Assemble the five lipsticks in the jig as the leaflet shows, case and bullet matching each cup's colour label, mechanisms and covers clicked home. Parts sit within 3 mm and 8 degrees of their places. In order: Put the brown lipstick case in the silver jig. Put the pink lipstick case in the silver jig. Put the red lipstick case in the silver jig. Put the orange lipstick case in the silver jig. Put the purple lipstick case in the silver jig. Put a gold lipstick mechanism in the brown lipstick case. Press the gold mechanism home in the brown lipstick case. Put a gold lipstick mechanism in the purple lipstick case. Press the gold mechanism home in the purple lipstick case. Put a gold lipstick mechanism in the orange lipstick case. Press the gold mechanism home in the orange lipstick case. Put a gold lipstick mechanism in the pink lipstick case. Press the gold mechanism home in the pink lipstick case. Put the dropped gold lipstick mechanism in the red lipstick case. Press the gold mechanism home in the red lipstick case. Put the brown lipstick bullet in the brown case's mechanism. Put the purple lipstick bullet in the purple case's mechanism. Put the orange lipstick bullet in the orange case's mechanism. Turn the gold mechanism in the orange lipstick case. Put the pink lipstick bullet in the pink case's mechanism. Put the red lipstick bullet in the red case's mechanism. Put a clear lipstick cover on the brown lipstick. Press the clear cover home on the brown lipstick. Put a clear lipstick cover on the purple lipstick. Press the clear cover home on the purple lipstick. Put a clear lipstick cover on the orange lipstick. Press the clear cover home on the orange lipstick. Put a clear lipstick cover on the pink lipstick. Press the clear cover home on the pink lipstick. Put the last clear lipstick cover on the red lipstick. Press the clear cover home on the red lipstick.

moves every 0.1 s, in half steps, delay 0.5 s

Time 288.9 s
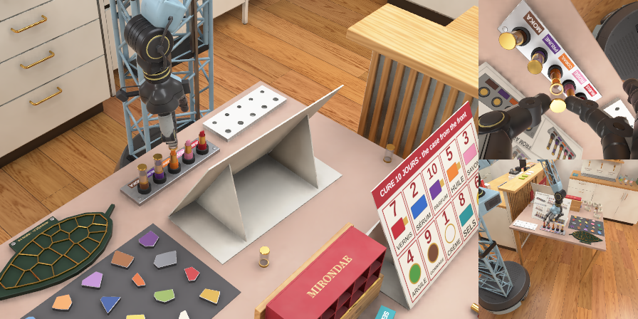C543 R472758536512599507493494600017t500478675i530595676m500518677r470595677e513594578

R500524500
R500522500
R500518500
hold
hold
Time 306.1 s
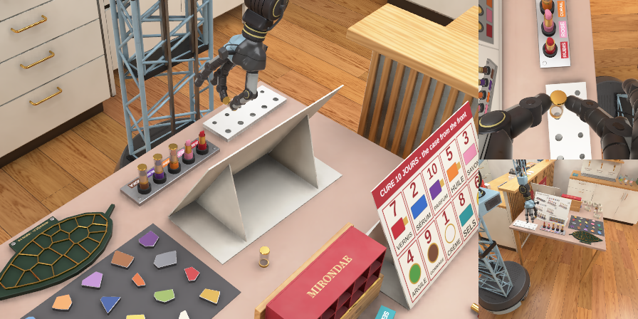C543 R506759572466591478434494575017t500479675i530595676m500519678r470596676e548581604

R448508447468486526500
R465512463478492518500
R483510484488496510500
hold
hold
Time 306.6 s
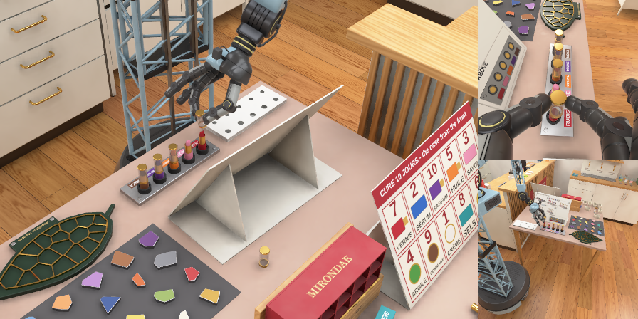C543 R489756554447564444425496566017t500479675i530595676m500519678r470595676e560599604

R498500500498500500500
hold
hold
R498504498
R498508498502500500500
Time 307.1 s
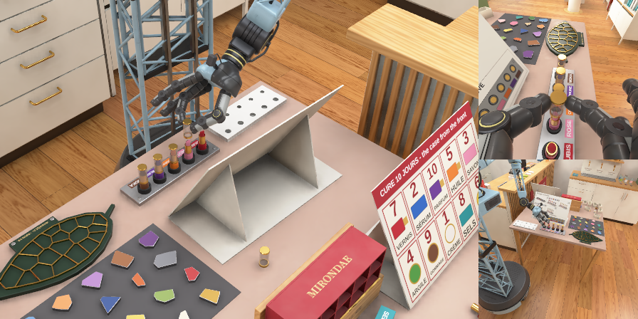C543 R483757548445550434422497562017t500479675i530595676m500519678r470595676e566616602

R500514498
R500516500
R500520500
R500522500
R500524500
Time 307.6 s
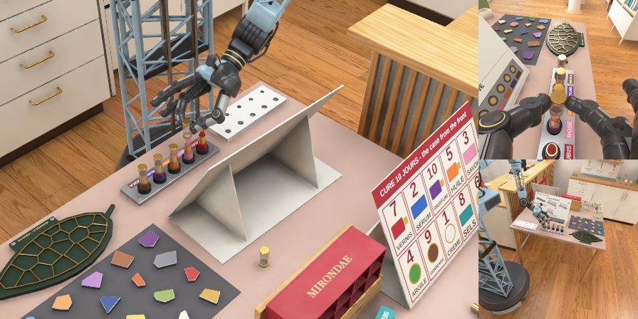C543 R483758547445550433422497562017t500479675i530595676m500519678r470595676e566616602

R500522500
R500522500
R500524500
R500522500e496520491
R500516500
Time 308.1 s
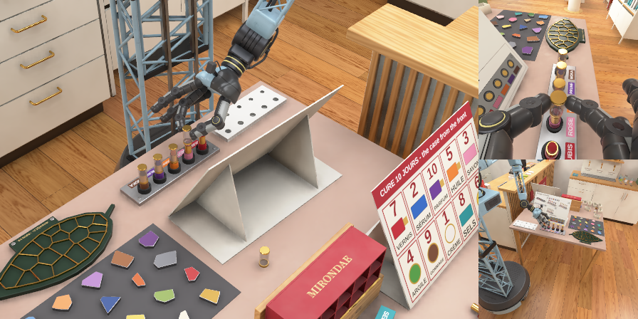C543 R483763547445550434422497562017t500479675i530595676m500519678r470595676e566621601

R498510500
hold
hold
hold
Rt500504499m500494498
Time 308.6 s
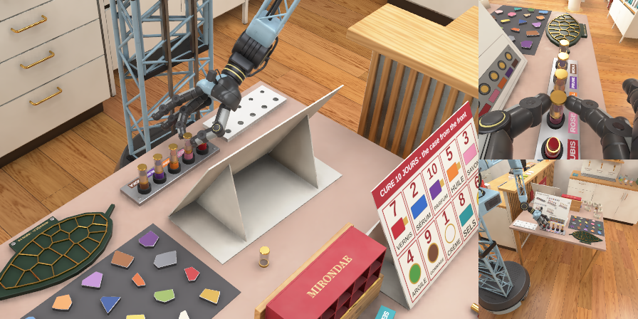C543 R483768547445550434422497562017t500479675i530595676m500519678r470595676e566626599

R500498500500498500500t500501500m500499500
Rt500499500m500501500
hold
Rt500499500m500501500
Rt500501500m500499500
Rt500497500m500502500
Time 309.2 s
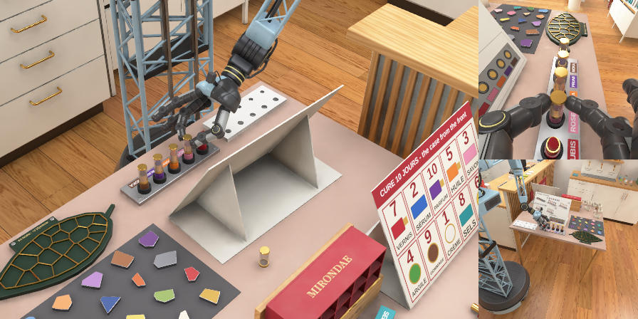C543 R483769547445550434422497562017t500478675i530595676m500519678r470595676e566628599

Rt500496499m500503499
hold
Rt500498500i500512494m500503500r500512493
Ri500519489r500517490
R500488502i500519488r500523486
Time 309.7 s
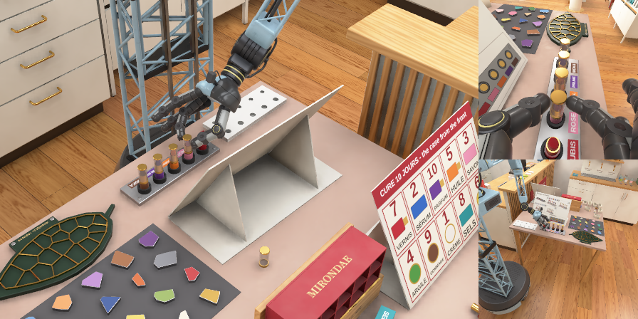C543 R483769547445550433421497562021t500477676i530595676m500521678r470595676e566628599

R500470502i500516489r500518488
R500460500i500512491r500512491
R500464498i500509493r500506495
R493472503
R483478511
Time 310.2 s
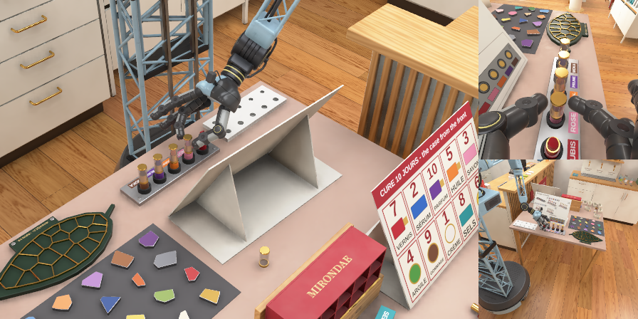C543 R483769547445550433421497562028t500473675i530605672m500524678r470604671e566628599

R474488517r500501499
R469498518i500501499
R477510513
R488518508r500502498
R497522503r500502498
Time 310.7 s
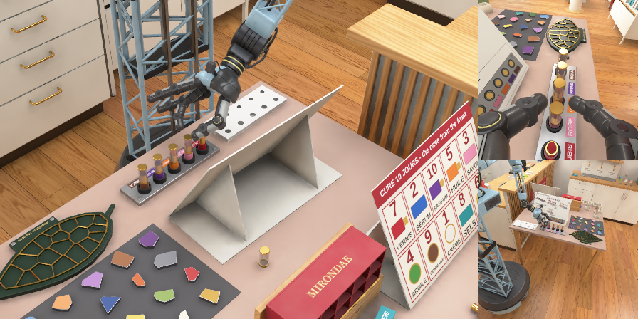C543 R482761547445551433421497562028t500473676i530623658m500525678r470624658e566620600

R500524500
R500520500
hold
Rt500499501r500503497
hold
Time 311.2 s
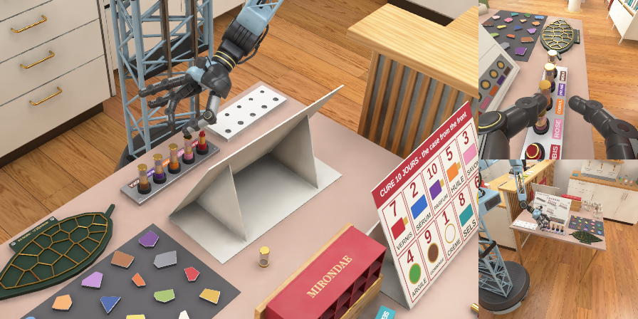C543 R477762551445551433421497562028t500473676i530624657m500525678r470623659e564622598

Rt500498501
hold
R500504500t500494501m500504500
R500486500t500493501
R507468489506496499500t500493501e487452501
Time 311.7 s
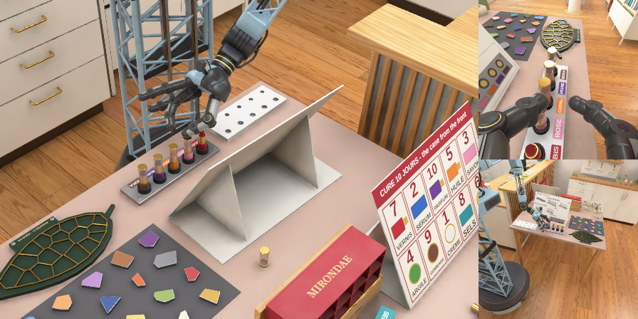C543 R477764551445549432422498562027t500474675i530625657m500525678r470623659e564625597

R515452471509490498500t500496500e476428499
R524442446512482494500t500500499
R536434420516474491500t500502500
R544426405519470490500t500502500
R546422404521468490500
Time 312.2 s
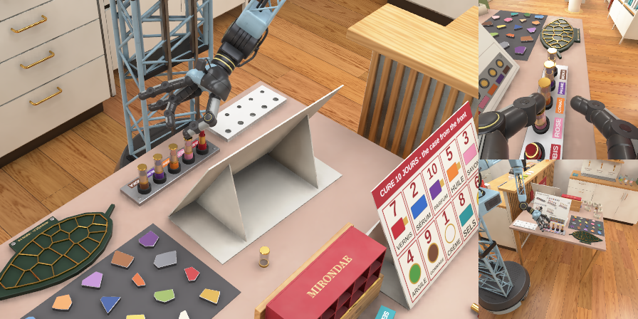C543 R477762550446550433421498562035t500469676i530625657m500528678r470622659e564624598

R546418406523468491500
R547414408525468491500
R547414410525470491500
R542418415524472493500e389402512
R541422417524472493500e378418503
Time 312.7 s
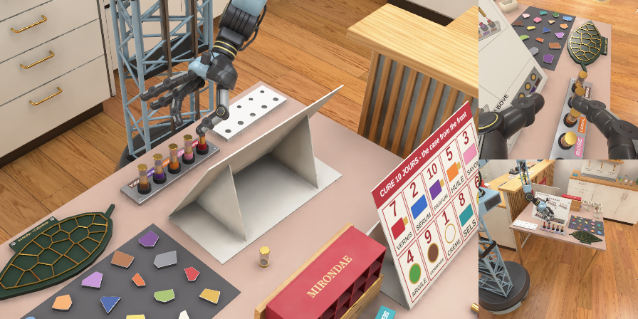C543 R486746533462561431411496545037t500469676i530625657m500529678r470622659e554599597

R545426408526470494500e380436496
R550428398528468496500
R553446393531466499500e436498475
R555468393531466499500e476532462
R551494399529470498500e511564449
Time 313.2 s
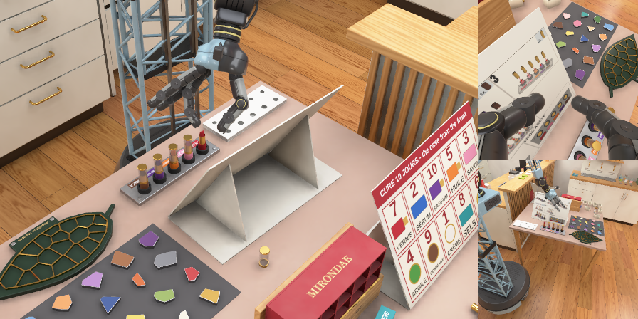C543 R498726511483577438402494520036t500469676i530625657m500529678r470622659e531571601

R548514406524472501500e523582442
R544530416522474503500e524596438
R539542425521478505500e526606440
R535552434520480504500e519612441
R534562442518482504500e507618440
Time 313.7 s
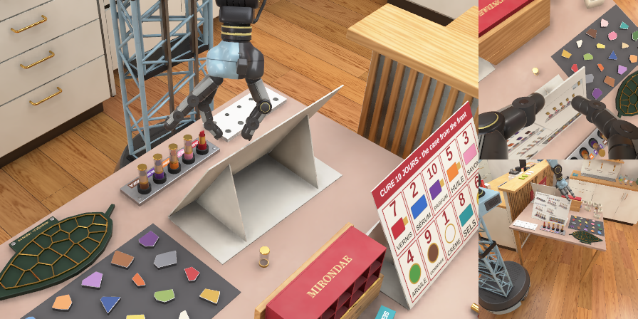C543 R510713485498590457401494491036t500469676i530625657m500529678r470622659e514566597

R529572455517484506500e500618447
R525584469517488506500
R524594483517490506500
R519608496515494505500
R515620507513496507500
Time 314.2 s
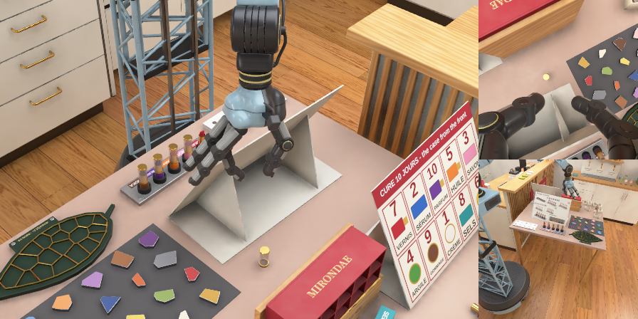C543 R520723466501597476405494470036t500469676i530625657m500529678r470622659e521591582

R509624514511498505500e515628489
R507616516507500504500
R506594512
R501564504500500500500
R498532502e510540502
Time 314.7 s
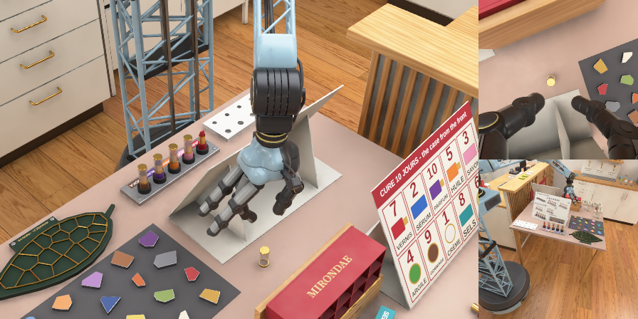C543 R526747461497600492408494460036t500469676i530625657m500529678r470622659e521623571

Re517520506
R504500501
hold
R498502500t500502500m500499500r500502498
R500512500t500502499i500499501m500497499
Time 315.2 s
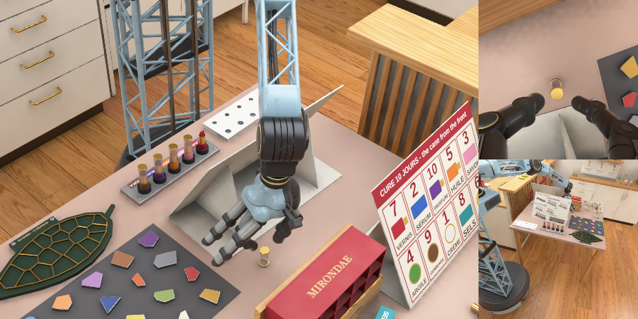C543 R527770464494600498409494459036t500469676i530625657m500529678r470622659e522649569

R502522502t500505499i500495505m500492498r500499500
R500530502t500503500i500501500m500498500r500503497
R500530500t500505500i500501499m500497501
R500524500m500498501
R500516502t500504500m500496500
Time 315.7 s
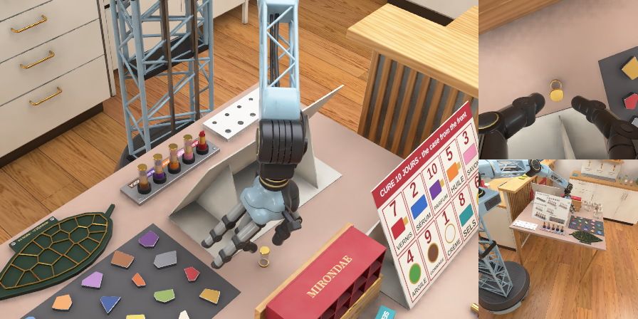C543 R527771464495600497409494459035t500470676i530625657m500528678r470622660e524652570

R500508500t500504500m500495500
Rt500504500m500496500
Rt500501500m500501500
Rt500501500m500496499r500503497
R500496500t500504499i500499500m500492497r500500499
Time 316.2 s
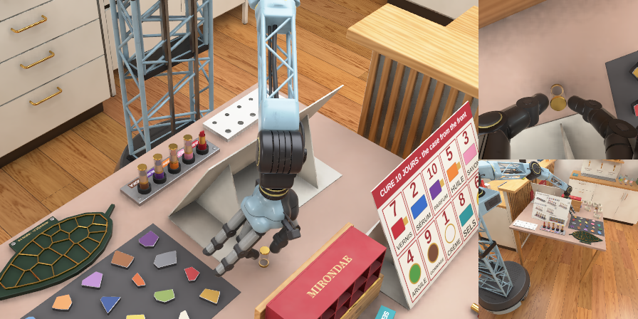C543 R528778464495600498409494459024t500475675i530622660m500523678r470620661e523658570

R500474500t500506498i500495504m500488496r500496503
R502446500i500493506r500494505
R507414504500496500500t500508497i500494504r500495504
R510398508502490502500i500496503m500490497r500496503
R514388509502486502500i500496503
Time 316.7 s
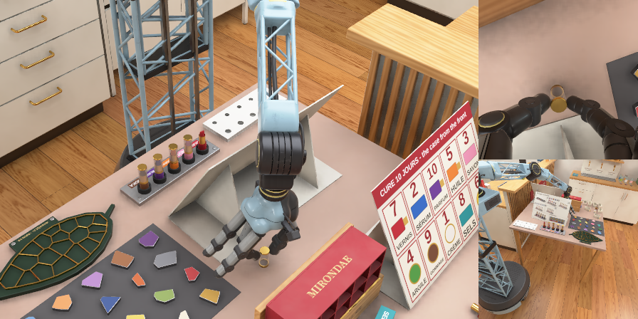C543 R528779464495600497409494459020t500477676i530621660m500521678r470620661e522659570

R517388514502484500500t500507498i500494504r500497502
R516388518502484500500i500497502m500489496e537412529
R513390523502484500500e538416533
R510390529502486502500i500499500r500499500
R505390534502488500500
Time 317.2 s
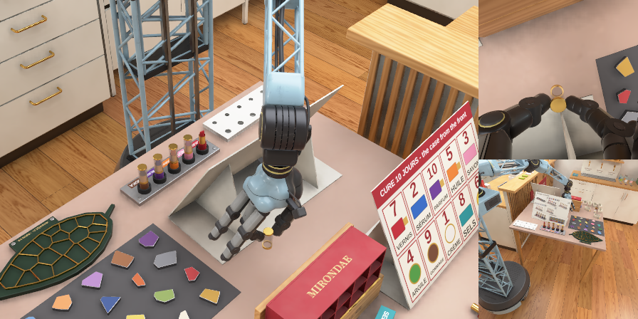C543 R529761465495600497411494455018t500478675i530611668m500519678r470611668e528644571

R497394542502492500500i500498501r500497502
R487400548i500495502r500494503
R479408559502502502500
R466418568502508502500i500495502r500497501
R458436579502512500500i500494503r500496502
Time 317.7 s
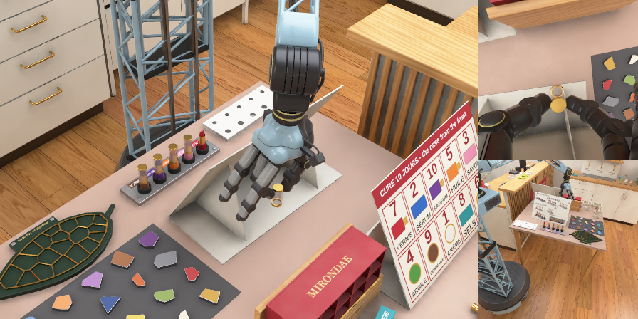C543 R533733470495600496417494444018t500478675i530606671m500519678r470607670e536620578

R452460586502514500500i500494503r500495502
R447492589502516502500
R449522591502518502500
R449546589504516501500r500498501
R452560584504514501500
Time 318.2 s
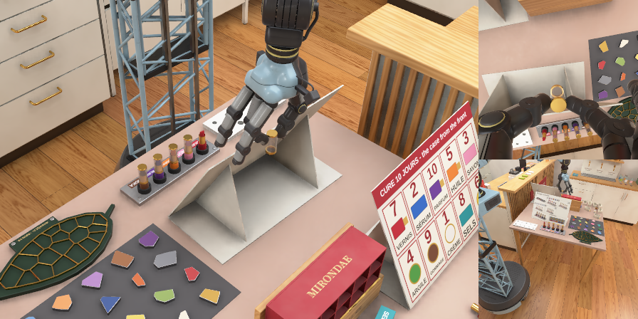C543 R527709485495600496417494445018t500478675i530600674m500519678r470601673e541594591

R454568578502514502500
R460574577500514502500
R461574575500514500500
R459572575502514500500
R456570576502514500500
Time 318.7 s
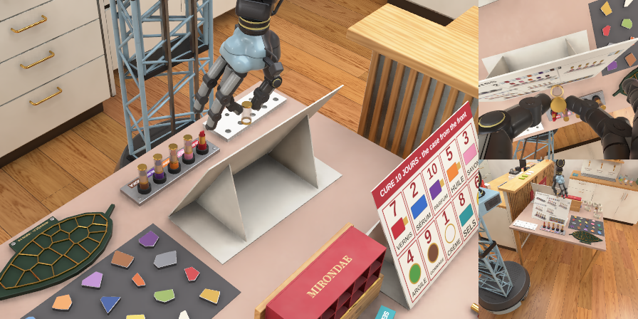C543 R515712507495600497410494457018t500478675i530595676m500519678r470596676e542578602

R458570579500514500500
R457568581500514500500e464496478
R455566580500514500500e457498472
R456564578500514500500e454502469
R461564575500514500500e451508464
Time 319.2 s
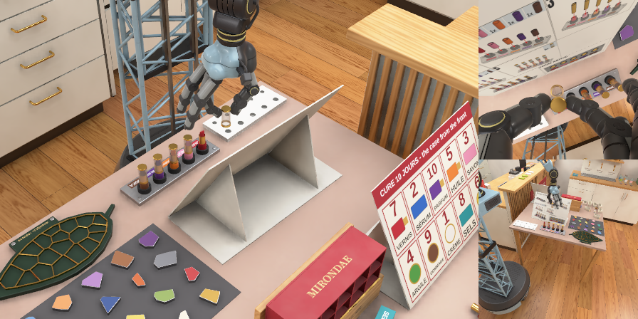C543 R504730527494600498405494468018t500478675i530595676m500519678r470595676e541578602

R470556559502512500500e453512465
R479544538502508500500e461514471
R490526518
hold
hold
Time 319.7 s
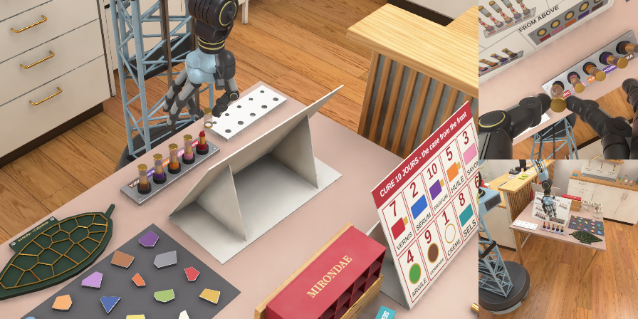C543 R493748547494600498402494480018t500478675i530595676m500519678r470595676e532578596

hold
R498504502
R499510504
R499514504498500500500
R500518502
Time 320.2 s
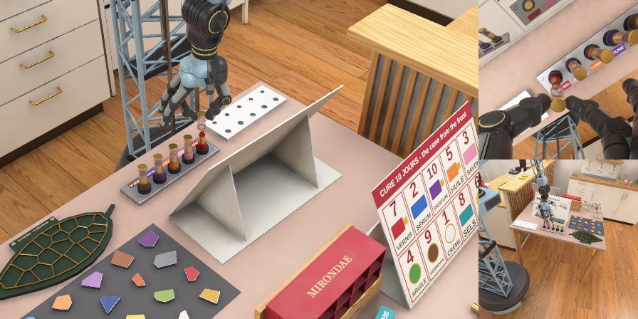C543 R490756554494600499401494485018t500478675i530595676m500519678r470595676e524580590

R498520500
R500522500
R502522500
R500522500
R498522500
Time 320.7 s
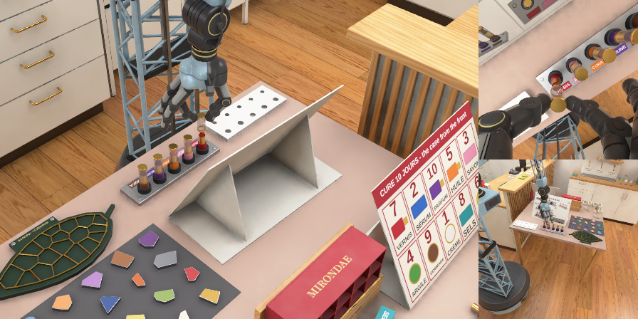C543 R489758555494600499401494485018t500478675i530595676m500519678r470595676e522581589

R500524500
R502522500
R500518500
R500510500
hold
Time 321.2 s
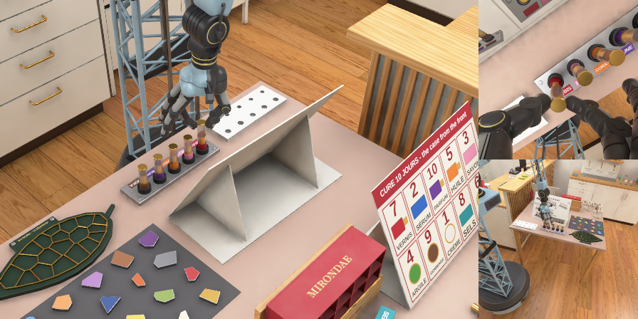C543 R489764555494600499401494485018t500478675i530595676m500519678r470595676e519585585

hold
R500498500t500503499m500495498
R500496500t500501500m500499500
R500496500500498500500t500499500m500501500
Rt500499500
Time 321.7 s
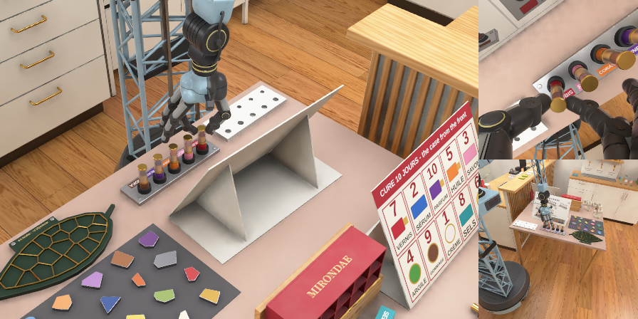C543 R489768555494600499401494485017t500478675i530595676m500519677r470595676e517588582

Rt500499500
Rt500501500
Rt500497500m500502500
Rm500503500
Rt500496499
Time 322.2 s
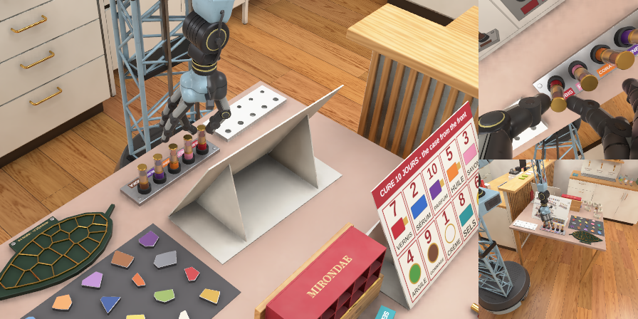C543 R489767555494600499401494484020t500477676i530595676m500521678r470595676e517588582

Rt500498500i500512494r500512494
Ri500517491m500501500r500519489
R500498500i500517490m500501500r500519489
R500484500i500515489r500516489
R498470502i500513490r500512491
R492464500i500511491r500508493
R480470498
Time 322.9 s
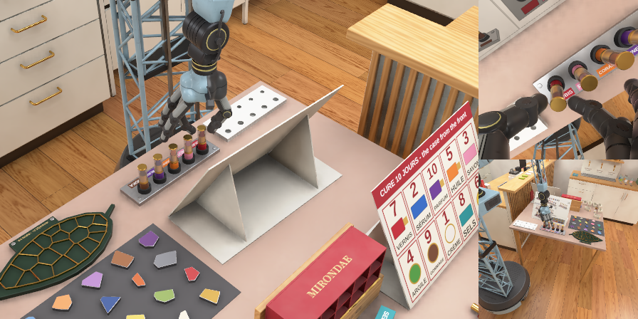C543 R489767555494600499401494484027t500473675i530600674m500524678r470601674e517588582

R471480493r500502498
R464494494i500502499
R472506496r500503497
R486514499r500505496
R496520499
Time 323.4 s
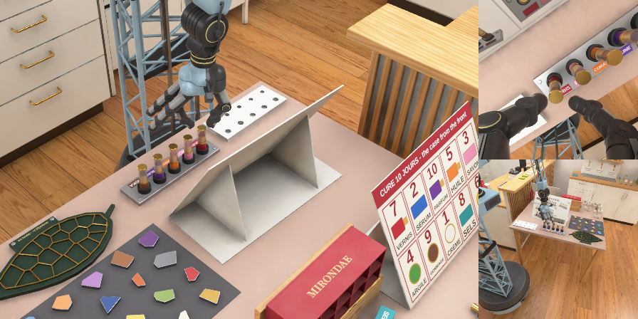C543 R488762555494600498401494484028t500473676i530622659m500524678r470622659e518584585

R500520500r500504496
Rr500501499
hold
R500512500t500496502
hold
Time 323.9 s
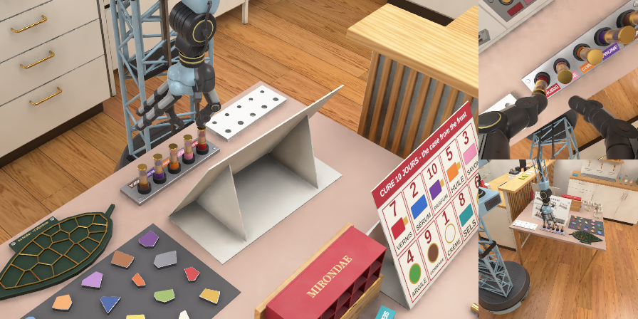C543 R482762554494600499401494484028t500473676i530625657m500525678r470623659e514583584

R500508500t500492503m500502500
R500488502t500489503m500504500
R498462502t500490503m500502500
R494424507t500492501m500504500
R489394512t500495499m500507500
